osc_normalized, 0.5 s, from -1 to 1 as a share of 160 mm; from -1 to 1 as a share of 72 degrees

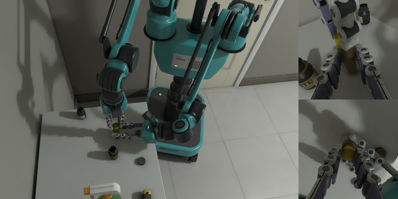R 633 -263 97, 0 0 -100, -48 88 0, 22. L 633 -254 48, -2 -93 -37, -100 2 0, 26. Camera 1112 -101 934, -59 -5 -80, -17 98 6

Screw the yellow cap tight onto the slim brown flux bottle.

[-0.001, 0.001, 0.012, 0.000, 0.001, 0.018, 0.78, 0.001, 0.004, 0.012, -0.004, 0.002, -0.014, 1.00]
